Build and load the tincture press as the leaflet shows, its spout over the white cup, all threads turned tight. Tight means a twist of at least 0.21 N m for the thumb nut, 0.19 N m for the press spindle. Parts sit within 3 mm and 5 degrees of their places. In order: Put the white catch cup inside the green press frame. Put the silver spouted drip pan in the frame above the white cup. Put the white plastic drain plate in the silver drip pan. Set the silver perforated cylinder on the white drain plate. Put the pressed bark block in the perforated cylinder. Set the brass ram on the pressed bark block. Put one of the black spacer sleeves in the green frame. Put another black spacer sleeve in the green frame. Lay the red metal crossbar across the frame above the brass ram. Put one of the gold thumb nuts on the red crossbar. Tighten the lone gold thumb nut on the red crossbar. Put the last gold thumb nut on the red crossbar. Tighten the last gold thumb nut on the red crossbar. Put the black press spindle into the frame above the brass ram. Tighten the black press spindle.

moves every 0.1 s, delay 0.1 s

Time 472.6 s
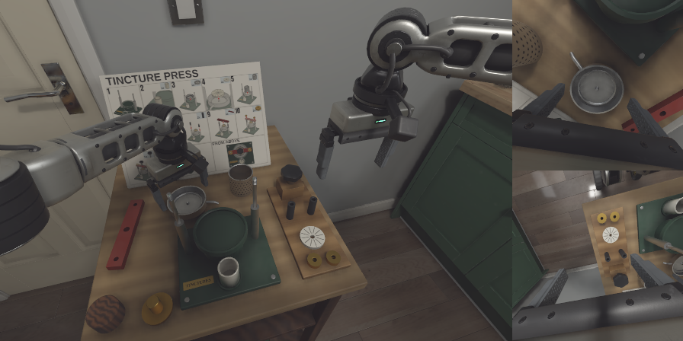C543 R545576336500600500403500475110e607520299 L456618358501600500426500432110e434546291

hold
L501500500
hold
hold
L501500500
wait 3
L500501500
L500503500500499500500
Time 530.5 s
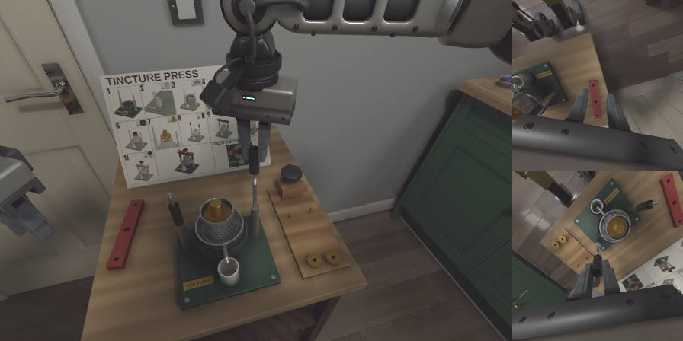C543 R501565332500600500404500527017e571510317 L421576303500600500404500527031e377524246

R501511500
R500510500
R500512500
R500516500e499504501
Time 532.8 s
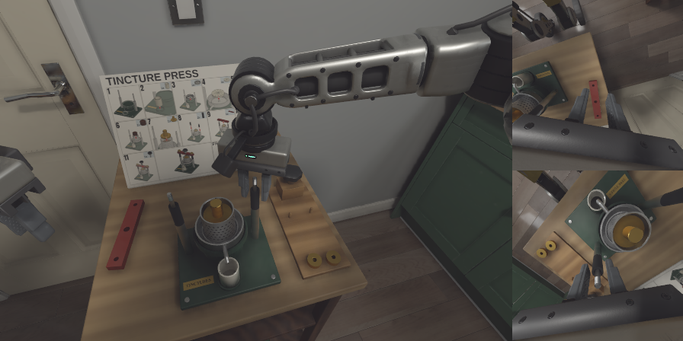C543 R501589332500600500404500527028e571520319 L421576303500600500404500526031e377524246

R500475500 L502521519500495500500
R500470501 L502528525500494500500
R501467501 L503533529500493500500
R505467500 L503535531500492500505
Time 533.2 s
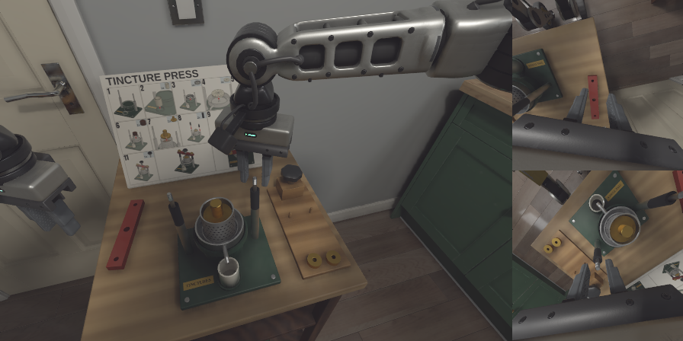C543 R501577332500600500404500527028e571516319 L422586312500600499402500519034e379527253

R522479502e519489492 L503535531501492501500
R539493504e534497488 L504536531501492501500
R547503504e541504485 L504536530500493500500
R548507504 L503537529500493500504
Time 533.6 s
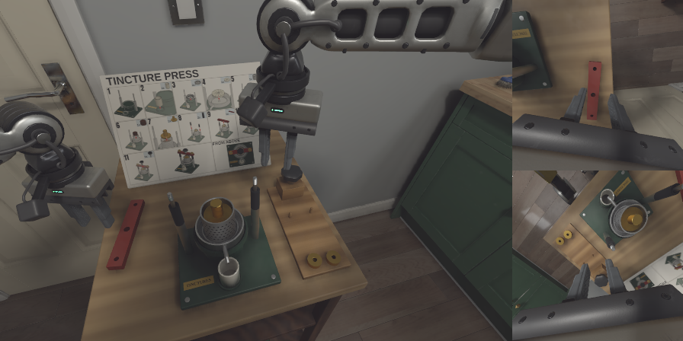C543 R513570333500600500404500527028e580512315 L424602326500600499400500507039e386533264

R547509504 L502537524501492500500
R547510504 L502534519501492500500
R545509504 L501526512501494500500
R540508503 L501518505501495500500
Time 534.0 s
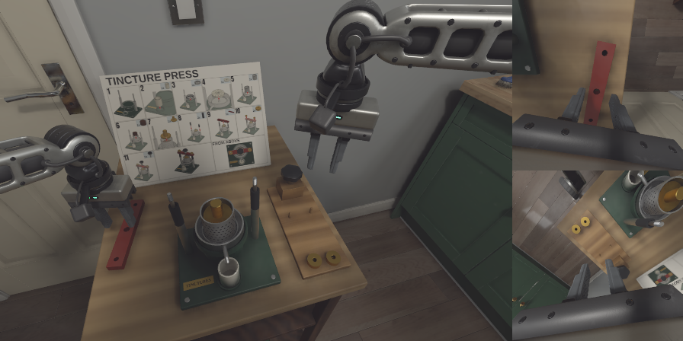C543 R533574335500600500404500527028e597516306 L425617335500600499400500495043e395542272

R529506502 L500509501
R519504502
R509502501
hold
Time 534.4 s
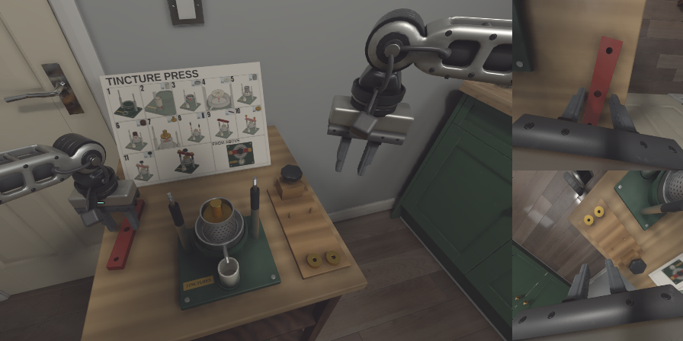C543 R545576336500600500404500527028e607520299 L425621336500600500400500492043e397544273

hold
hold
L500502501
L499504501
L500506501
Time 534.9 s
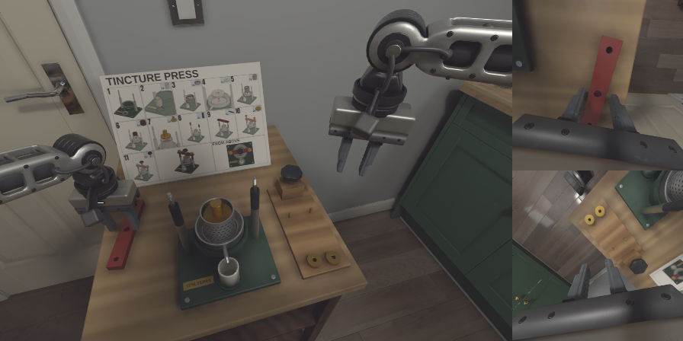C543 R545576335500600500404500527028e607520299 L425621336500600500400500492043e397544273

L500506501
L500505500
L500505500
L500505500
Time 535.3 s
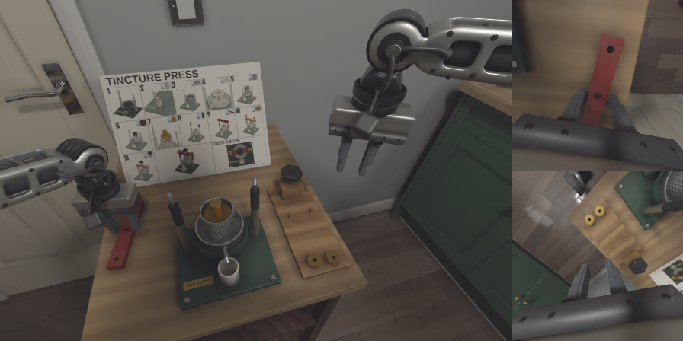C543 R545576335500600500404500527028e607520299 L425624337500600500400500492043e397545274

L500506500
L499506500
L500505500
hold
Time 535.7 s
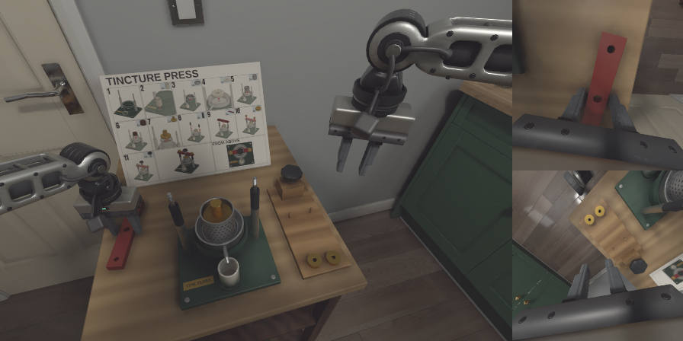C543 R545576335500600500404500527028e607520299 L425626337500600500400500492043e398547274

L500501500
L500500500500500500481
hold
hold
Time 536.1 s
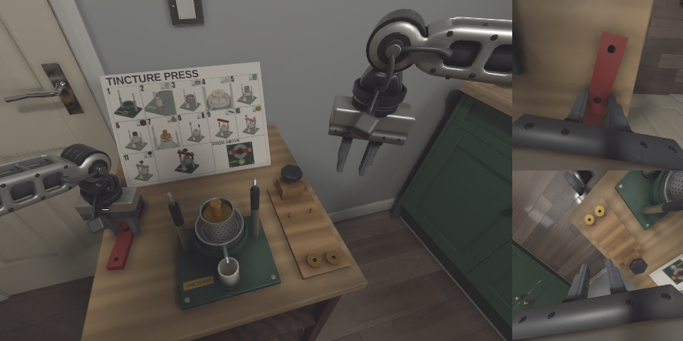C543 R545576335500600500404500527028e607520299 L425627337500600500400500492032e398547274

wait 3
L500490500
L500479500
L499466501500495500500
L500458500500488500500
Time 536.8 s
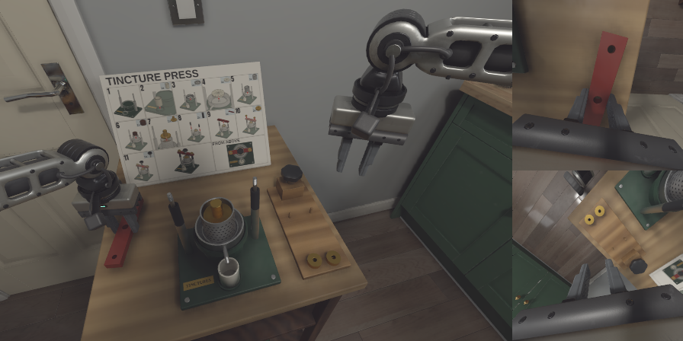C543 R545576335500600500404500527028e607520298 L425622336500600500400500492032e397545274

L500451500500482500500
L500447500500479500500
L500444500500477500500
L501444500500476500500
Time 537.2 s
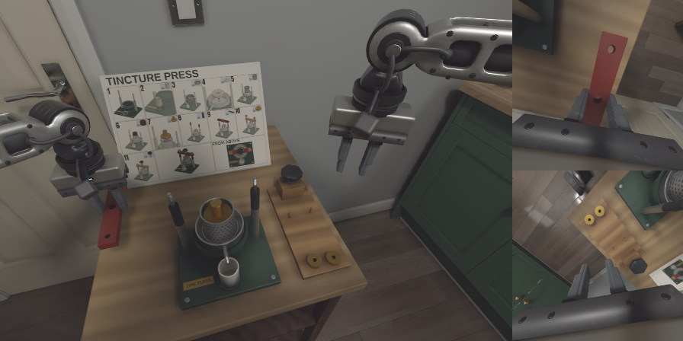C543 R545576335500600500404500527028e607520299 L425602337500600500405500468032e394536272

L504445500500476500500e500472500
L509447499500474500500
L520453497500471500500
L533461495500470500500
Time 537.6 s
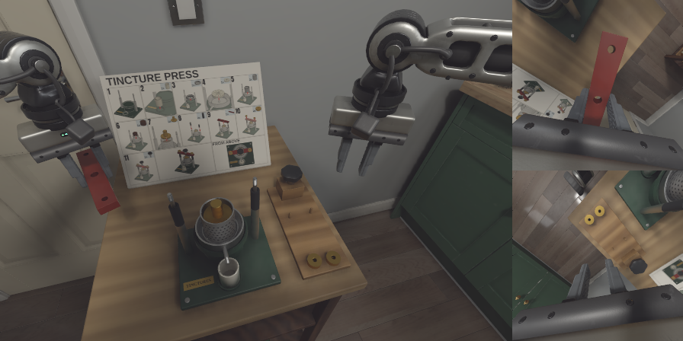C543 R545576335500600500404500527028e607520299 L426581336500600500420500439032e393525272

L544474493499471500500
L551486492499472500500
L553495492500474500500
L554498491501476500500
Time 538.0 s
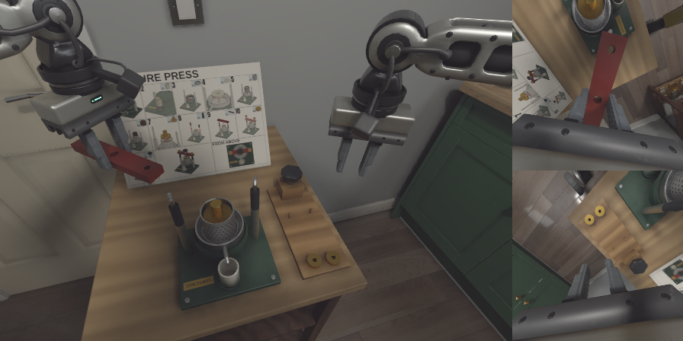C543 R545576335500600500404500527028e607520299 L444567333500600500459500409032e400519277

L554500491500478500500
L553501492500479500500
L551504492500479500500
L546507492500478499500e529497513
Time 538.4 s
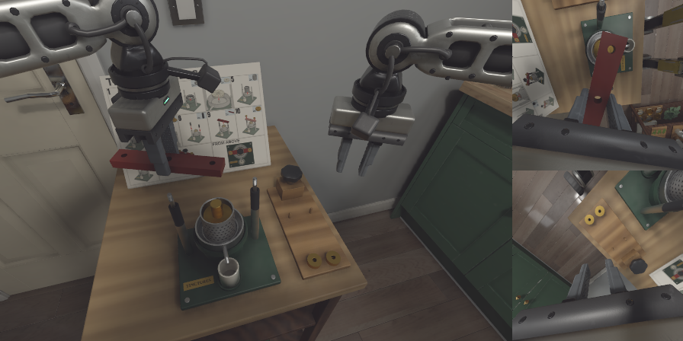C543 R545576335500600500404500527028e607520299 L465567330499600500488500401032e412517285

L531512495500479499500
L516513498500482500500
L506508499500489500500
hold
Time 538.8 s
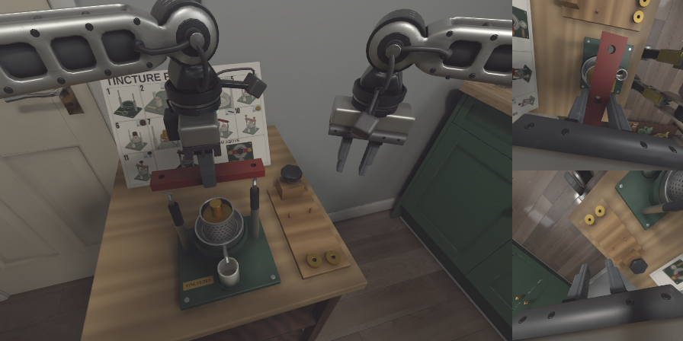C543 R545576335500600500404500527028e607520299 L482572327500600500522500402032e421517289

L500499500
hold
L499500500
L499504500
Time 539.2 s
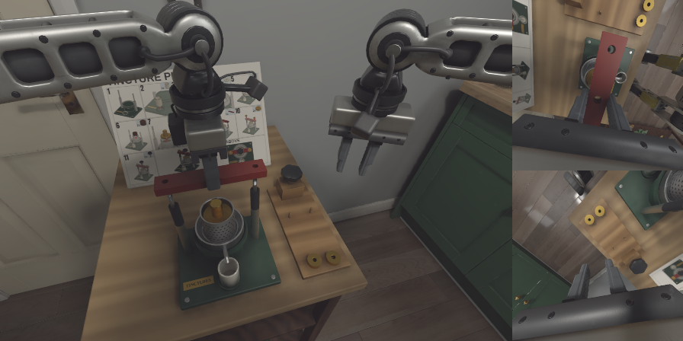C543 R545576335500600500404500527028e607520299 L483572327500600500525500403032e421518289

L499508501
L500508501
L500507500
L500509499
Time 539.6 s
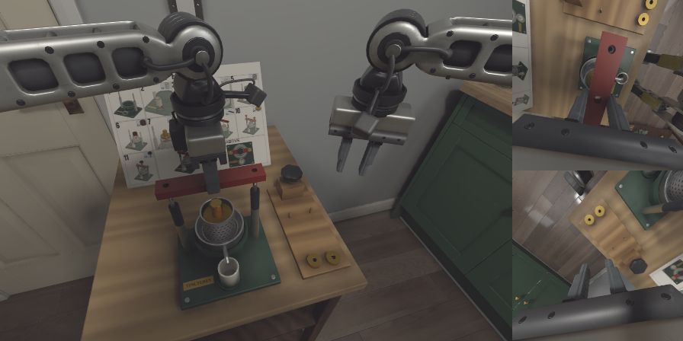C543 R545576335500600500404500527028e607520299 L482575327500600499525500403032e421519289

L500512500
L500513500
L500511500
L500508500
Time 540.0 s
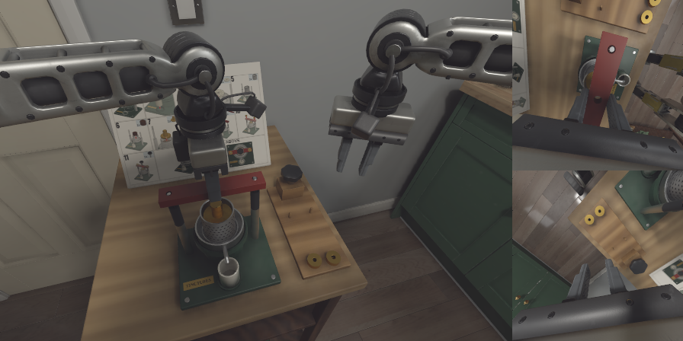C543 R545576335500600500404500527028e607520299 L482581327500600499525500403032e421522289

L500506500
L500503500
hold
hold
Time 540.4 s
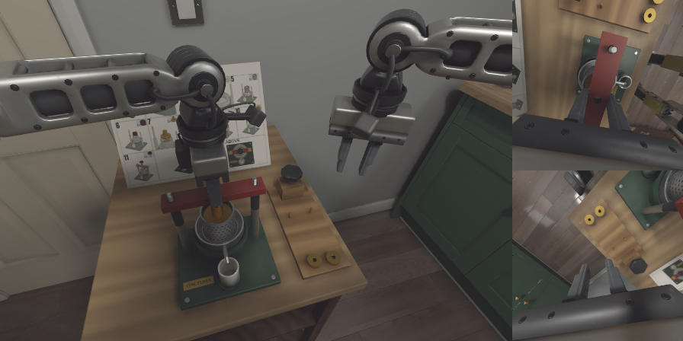C543 R545576335500600500404500527028e607520299 L482584327500600500525500403032e421523289

L500500500500500500512
hold
hold
hold
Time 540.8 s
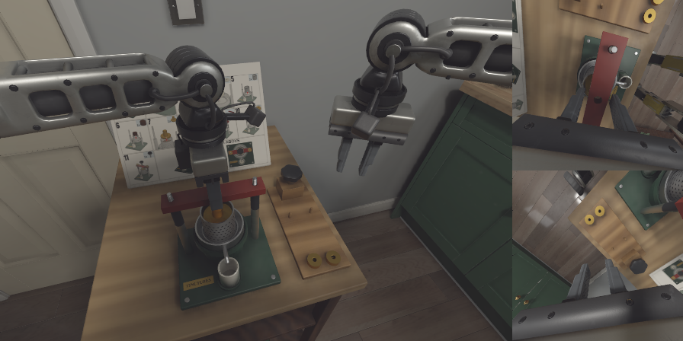C543 R545576335500600500404500527028e607520299 L482584327500600500525500403044e421523289

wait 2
R500507496500505500500 L500491500
R499515492500511500503 L500481500
R498521488500515500500 L500472500
R498524487500518500500e501504499 L497469499
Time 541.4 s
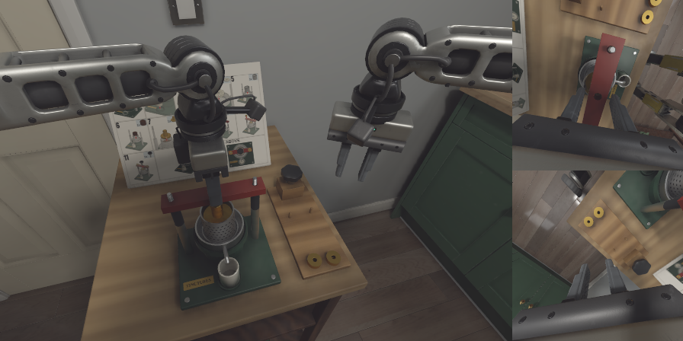C543 R545579334500600500406500535031e607521298 L482580327500600500525500403044e421521289

R498525486500518500500 L483474492
R498525486500518500504 L468484484
R497527484500518500500 L458494479
R497529484500519500500 L455501478
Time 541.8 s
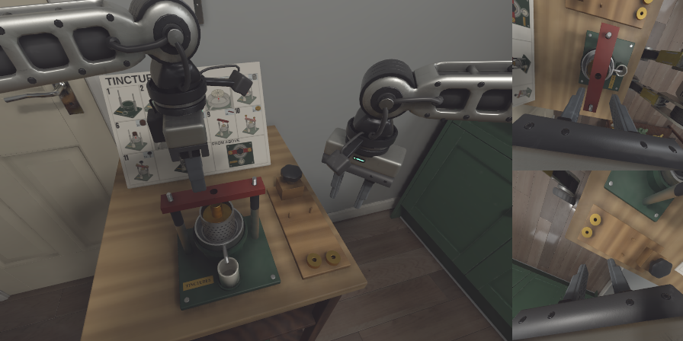C543 R544590328500600500419500558035e608524298 L475569324500600500525500403044e414516286

R498531484500519500500 L454504478
R498531485500518500504 L454506478
R498529486500518500500 L454506477e464501465
R498526489500518501500e497507503 L454506477e467502463
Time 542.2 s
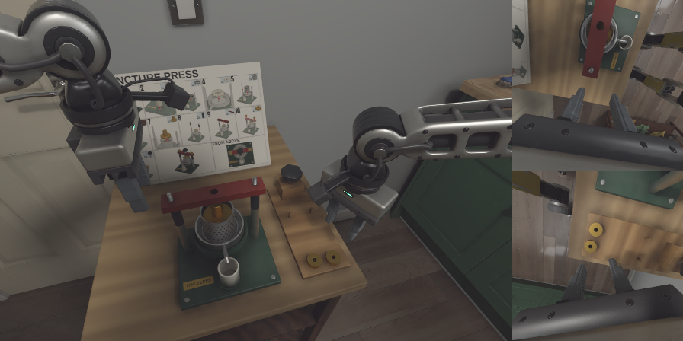C543 R543603321500600500438500579039e608529298 L455570314500600500525500403044e396518273

R498523492500518501500 L455505478
R499521494500518500503 L455506478
R500518496500517500500 L454506478
R500514499500514500500 L455505478
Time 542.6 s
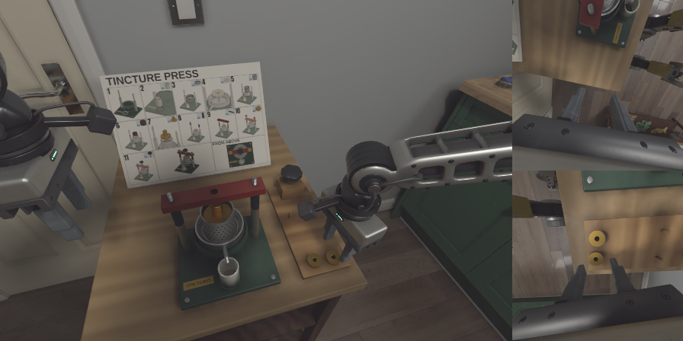C543 R542613317500600500459500591042e607532300 L437572306500600500525500403044e382520256

R500507500500508500500 L457505479
R500502500 L461505481
L471504485
L481502491
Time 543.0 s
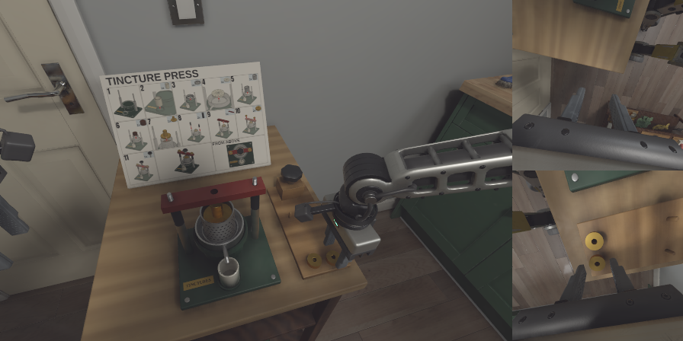C543 R542618317500600500475500597042e606534300 L416575296500600500525500403044e374524237

L491501496
L497500499
hold
hold
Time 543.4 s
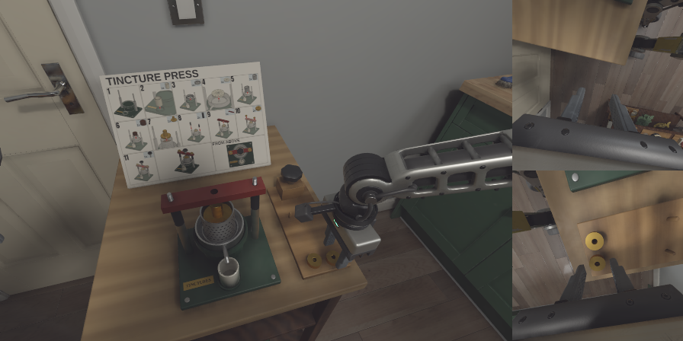C543 R542618317500600500475500597042e606534300 L411576293500600500525500403044e373525232

R500501500
R500503500
R500504500
R500505500
R500505500
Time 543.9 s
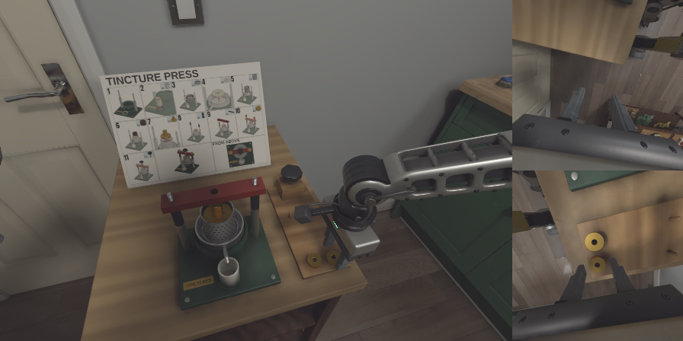C543 R542619317500600500475500597042e606534300 L411576293500600500525500403044e373525232

R501504500
R501504499
R500505499
R500505500
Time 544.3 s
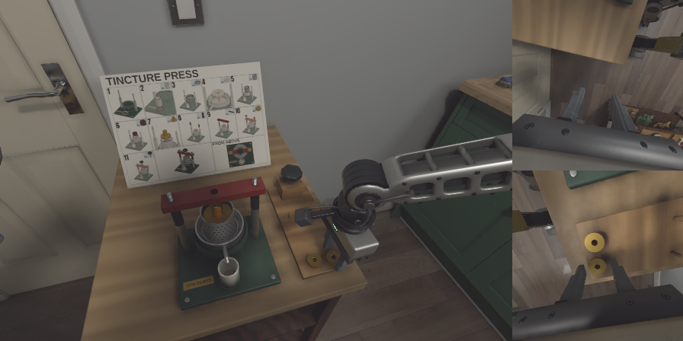C543 R542621316500600500475500597042e605535301 L411576293500600500525500403044e373525232

R500504500
R500503500
hold
hold
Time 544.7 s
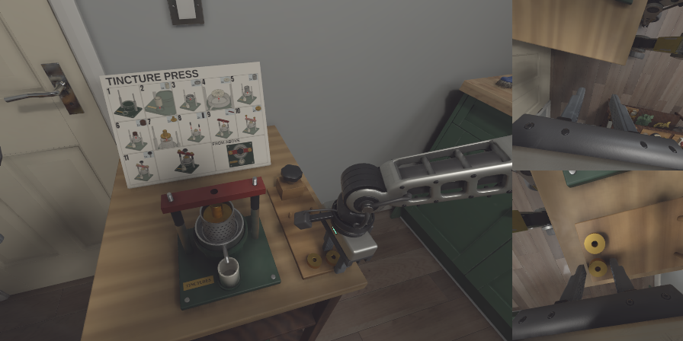C543 R542623316500600500475500597042e605536301 L411576293500600500525500403044e373525232

R500500500500500500479
hold
hold
hold
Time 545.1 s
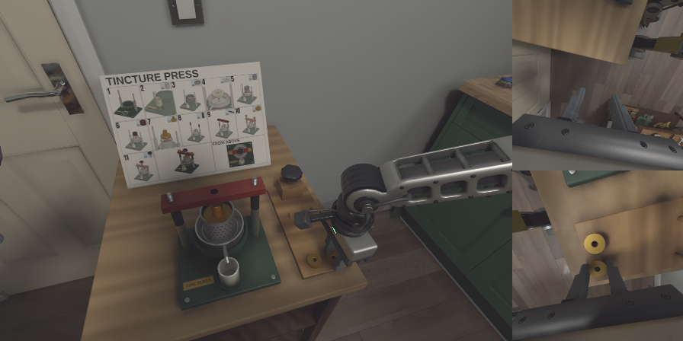C543 R542623316500600500475500597029e605536301 L411576293500600500525500403044e373525232

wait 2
R500491500
R500481500500499500500
R500471500500493500500
R500463500500485500500
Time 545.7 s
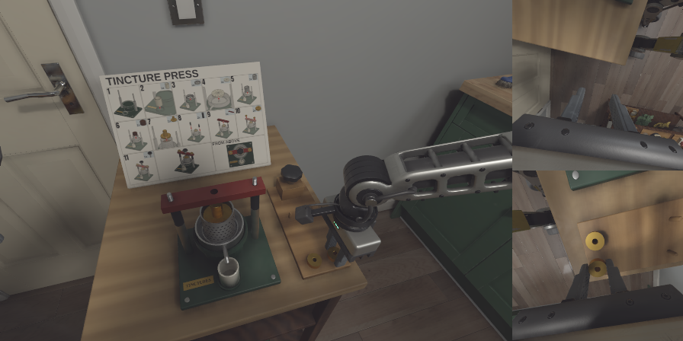C543 R542617316500600500473500596029e606535300 L411576293500600500525500403044e373525232

R499455500500476500500
R499451500500470500500e505480494 Le500501500
R498450501500467499500
R495452502500465499500
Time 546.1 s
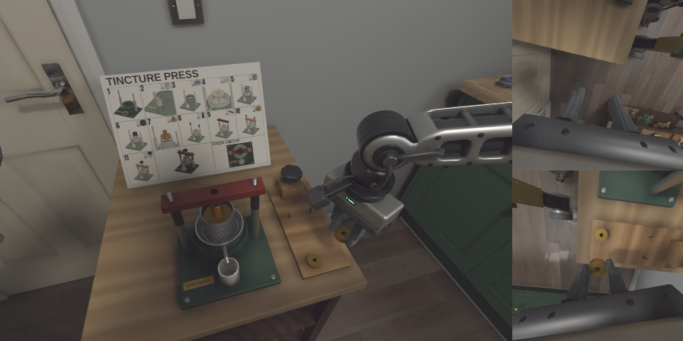C543 R542597317500600500439500579029e609528297 L411576293500600500525500403044e373525232

R488457504499464500500
R481461507499465500500
R473467510500465500500
R466472513500465500500e470482523
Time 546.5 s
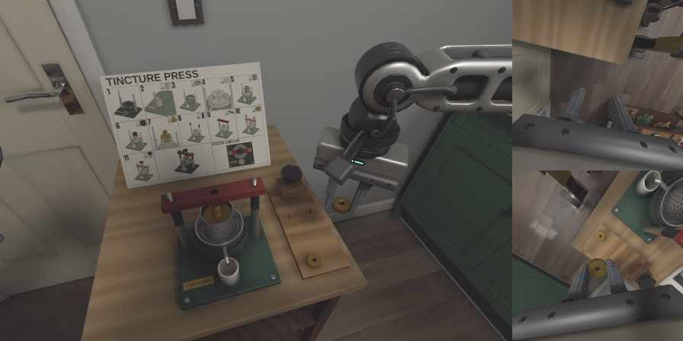C543 R535579319500600500407500537029e606521299 L411576293500600500525500403044e373525232

R460477515500465500500e462482525 Le500496499
R456481517500466500500
R453485517500468500500
R454488517500469500500
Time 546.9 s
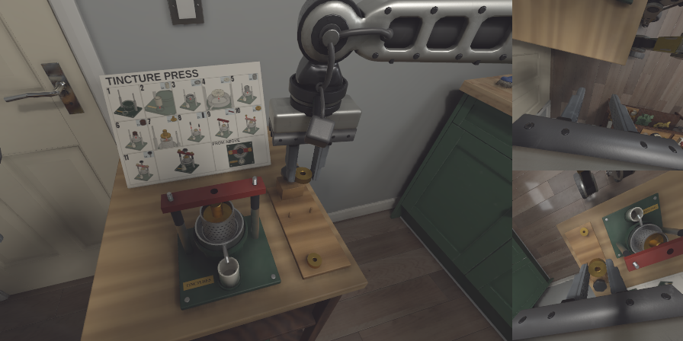C543 R518569326501600499401501486029e590513310 L411575293500600500525500403044e373524232

R460495515501468501500
R469504511501467501500
R481511507500471501500
R492514503500478500500e492504503
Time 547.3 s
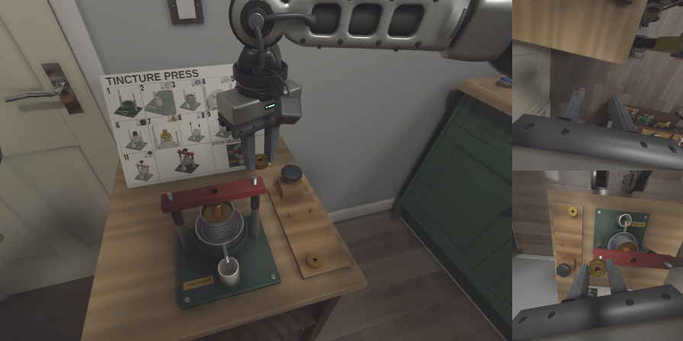C543 R502568331500600500419500441029e573513317 L411576293500600500525500403044e373524232

R498509501501488500500e498501501
hold
hold
hold
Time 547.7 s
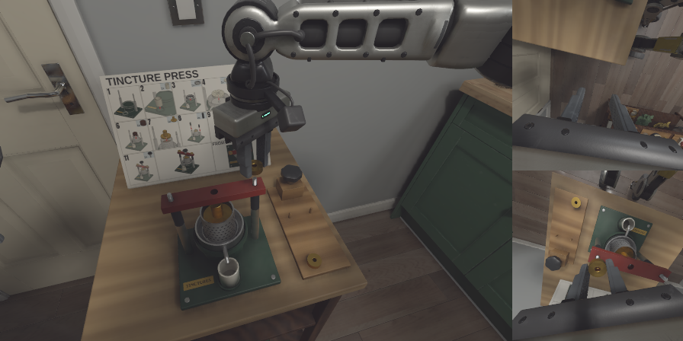C543 R500571332500600501429501430029e571515318 L411576293500600500525500403044e373524232

R500501500
R501503500
R501505500
R501506500
R500505500
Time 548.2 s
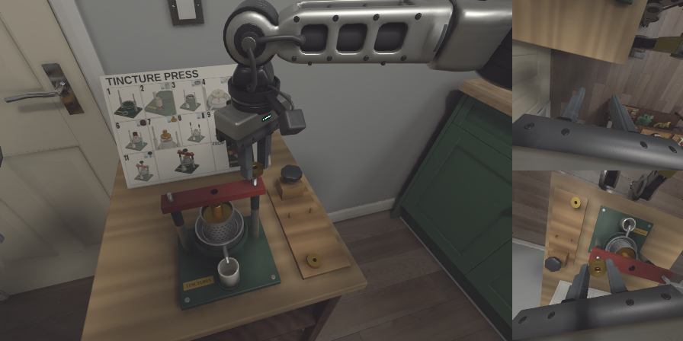C543 R501573332500600500429501430029e571516318 L411576293500600500525500403044e373524232

R500505500
R500505500
R500505500
R500505500
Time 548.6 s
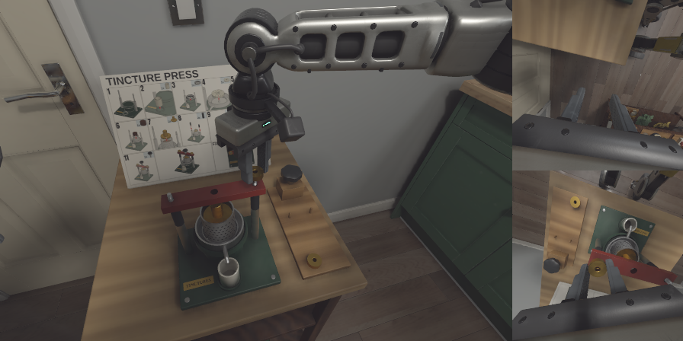C543 R501575332500600500429501430029e571517319 L411576293500600500525500403044e373524232

R500506500
R500505500
R500505500
R500504500
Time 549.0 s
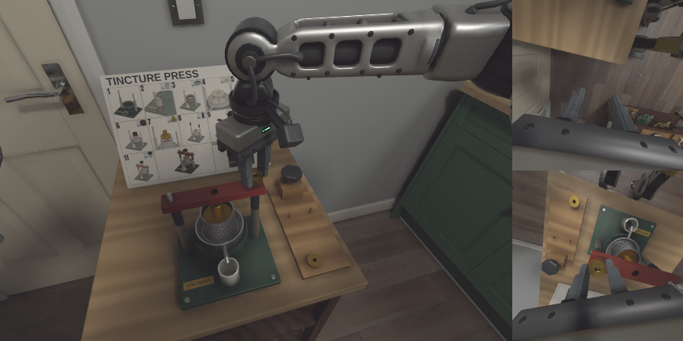C543 R501578332500600500429500430029e571518319 L411576293500600500525500403044e373524232

hold
hold
R500501500500507500500
R500501501500517500500
R500501501500532500500
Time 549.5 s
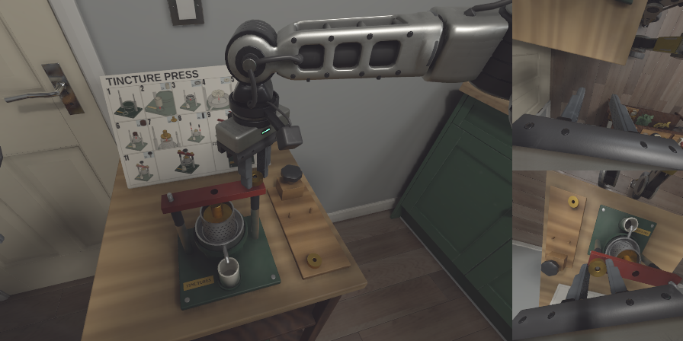C543 R501578332500600500426500433029e571518319 L411576293500600500525500403044e373524232

R500501501500545500500
R500501501500551500500e500494499
R500501501500552500500
R500501501500552500500
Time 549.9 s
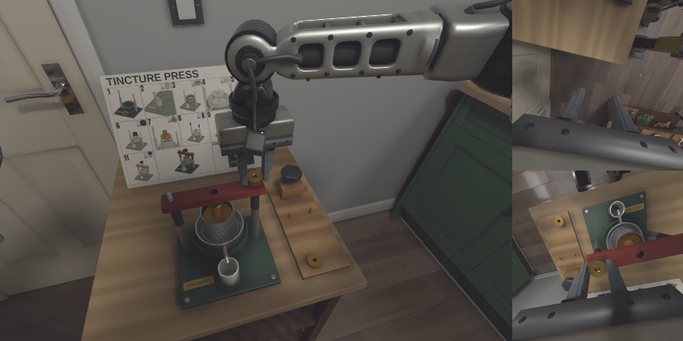C543 R501578332500600500401500486029e571517319 L411576293500600500525500403044e373524232

R500501501500552500500
R500501501500552500500
R500501501500552500500e500495499
R501501501500551500500
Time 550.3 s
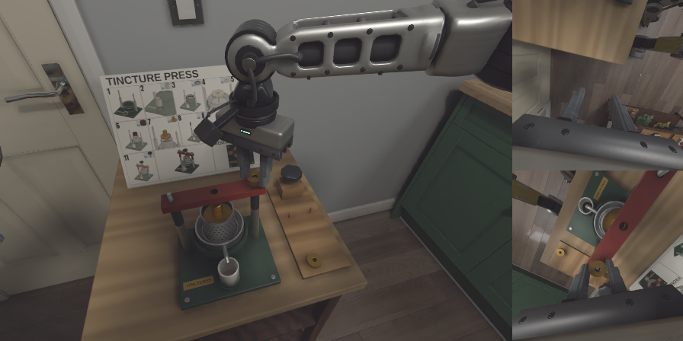C543 R501578332500600500420500560029e571516319 L411576293500600500525500403044e373524232

R500501501501551500500
R500501501501552500500e498494499
R500501501500552500500
R500501501500551500500
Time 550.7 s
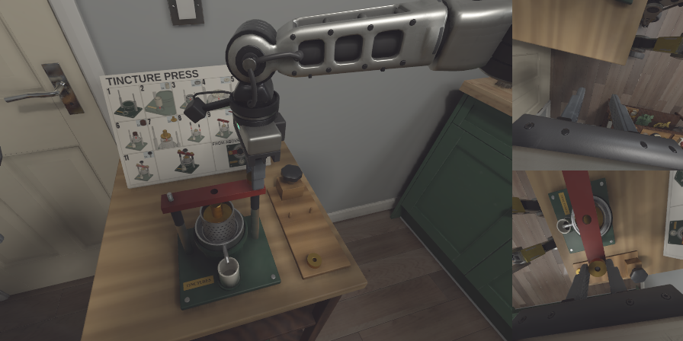C543 R501578332500600500484500599029e571513318 L411576293500600500525500403044e373524232

R500501501500551500500
R500501501500551500500e499491498
R500501501500551500500
R500501501500552500500
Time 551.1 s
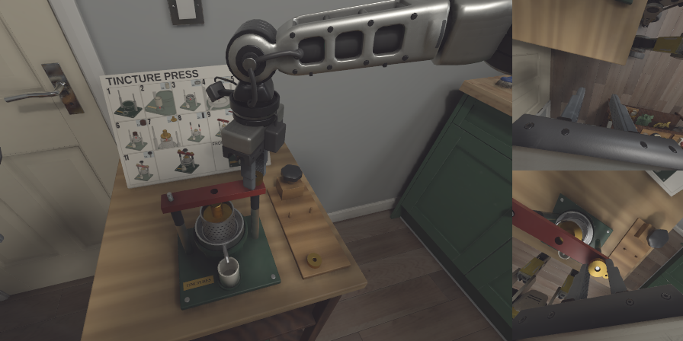C543 R501578332500600500549500587029e570511318 L411576293500600500525500403044e373524232

R500501501500552500500
R500501501500551500500
R500501501500551499500
R501501501500551499500
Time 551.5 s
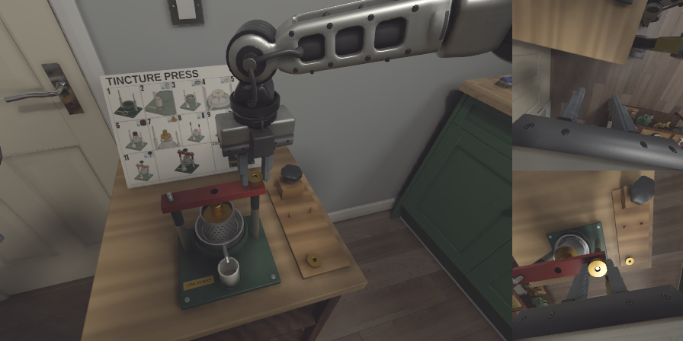C543 R501578332500600500598500518029e570508317 L411576293500600500525500403044e373524232

R501501501500551500500e497492498
R501501501500552500500
R500501501500552499500
R500501501500551499500
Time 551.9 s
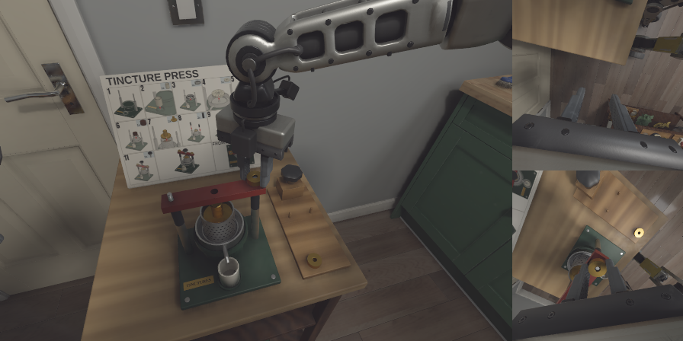C543 R501578332500600500583500445029e569505316 L411576293500600500525500403044e373524232

R500501501500549500500
R501501501500541500500
R501501501500530500510e497492497
R501501500500516499508
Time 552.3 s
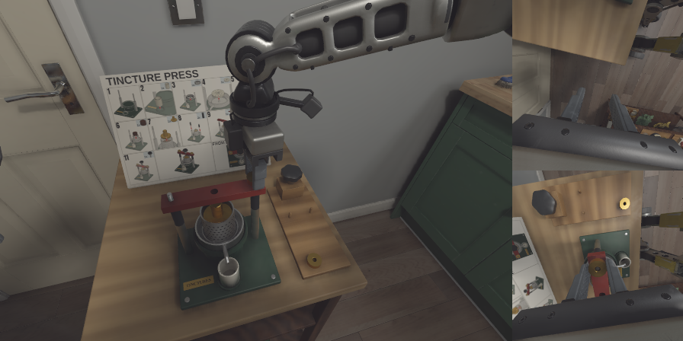C543 R501578332500600500527500404029e568503316 L411576293500600500525500403044e373524232

hold
hold
R499499500500498500500
R499500500500492500500
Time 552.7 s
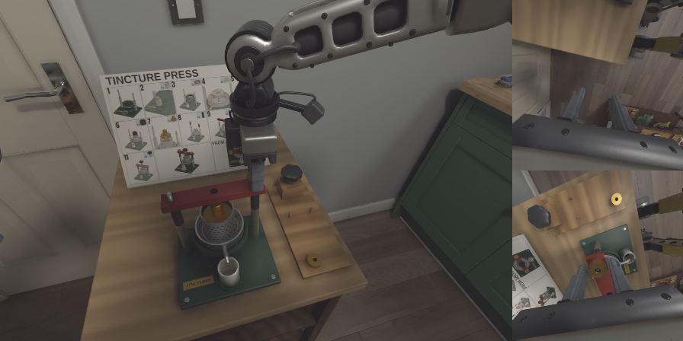C543 R501578332500600500513500401037e567501315 L411575293500600500525500403044e373524232

R500500500500483500500
R501500500500467501500
R500500500500453501500
R500500500500447500500
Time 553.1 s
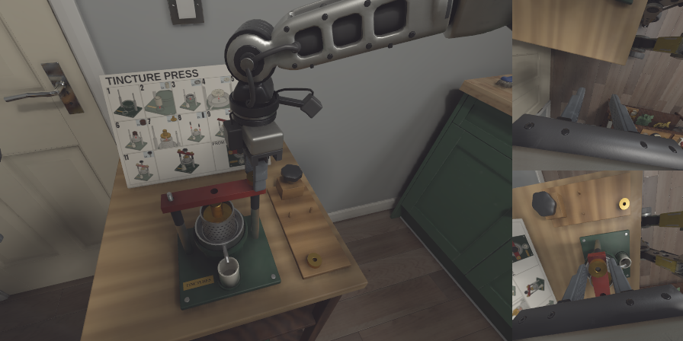C543 R501578332500600500540500409037e568502315 L411575293500600500525500403044e373524232

R500500501500446500500
R500500500500446500500
R500500500500446500500e501506502
R500500500500446500500
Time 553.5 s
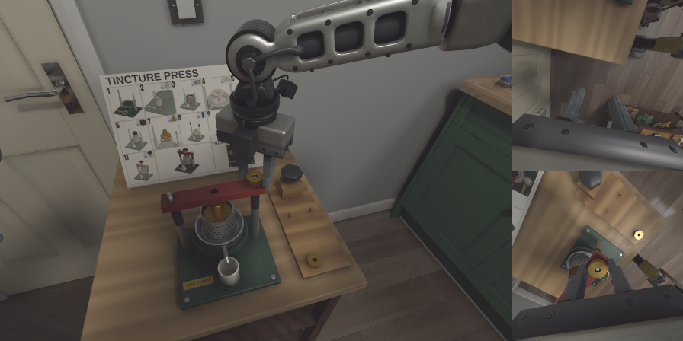C543 R501578332500600500590500456037e569507317 L411575293500600500525500403044e373524232

R500500500500446500500
R500501500500446500500
R500500500500446501500e502505501
R500500500500446500500
